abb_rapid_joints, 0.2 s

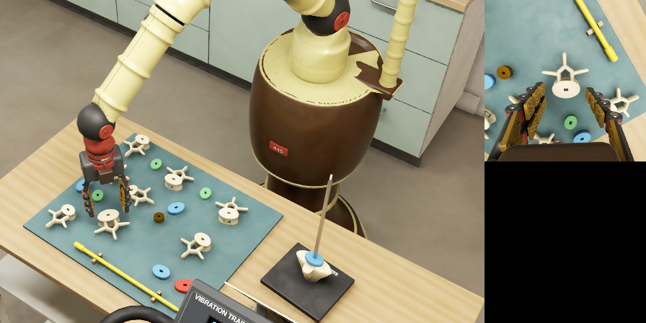R joints 15 44 12 77 0 46 -71, 701 -186 71, -1 0 -100, 83 -56 -1, 68. Torso joints 190. Base. Camera 1500 678 1417, -60 -37 -72, -57 82 5
MoveAbsJ [15.5,44.4,12.0,77.5,-0.2,46.2,-71.3], vmax, fine, tool0;
g_MoveTo 68.2;
Set_torso [190.4];
Set_base [0.0,0.0,0.0];

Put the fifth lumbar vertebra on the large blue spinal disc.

MoveAbsJ [15.5,45.4,12.3,76.9,-0.2,45.6,-71.8], vmax, fine, tool0;
Set_base [-0.1,0.1,0.0];
